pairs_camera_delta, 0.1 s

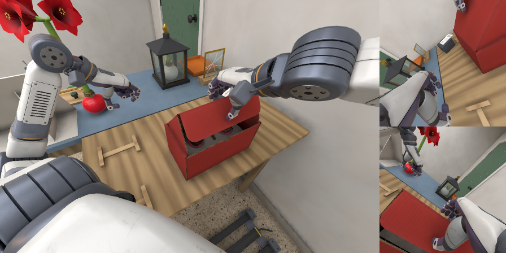R 85 -60 400, -11 49 86, -46 -79 39, 64, tips 15 6 124, 21 85 125, 4 85 126, -13 86 122, -27 87 109. L -222 -75 513, 0 67 74, -78 46 -42, 25, tips 16 -19 107, 17 -75 107, 6 -43 74, -10 -40 66, -21 -39 59. Base. Head 32 47. Camera 1286, 0 -68 -74

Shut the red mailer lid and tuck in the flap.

R: position x=+0 y=+6 z=+7 rotation rx=+1.1 ry=-0.9 rz=+0.2 grip=-3 thumb thumb_x=+0 thumb_y=+3 thumb_z=+1 index index_x=+0 index_y=+0 index_z=+0 middle middle_x=+0 middle_y=-1 middle_z=+0 little little_x=+0 little_y=+1 little_z=+0 | L: position x=+0 y=+0 z=+1 thumb thumb_x=+0 thumb_y=+0 thumb_z=+0 middle middle_x=+0 middle_y=+0 middle_z=+0 ring ring_x=+0 ring_y=+0 ring_z=+0 little little_x=+1 little_y=+1 little_z=+0 | base forward=+0 left=+0 turn_left=+0.0 | head pan=-0.1 tilt=+0.0
